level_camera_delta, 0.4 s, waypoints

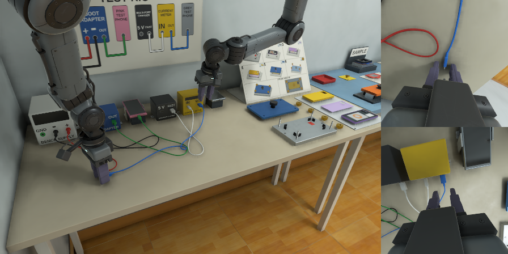R 64 440 968, -11 97 24, 91 0 42, 29. L -263 526 577, 0 100 0, 67 0 -74, 29. Base. Camera 543, 1 52 85, 100 -1 0

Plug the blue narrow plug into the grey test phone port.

R500500500 L500500500500500500471 B500500500
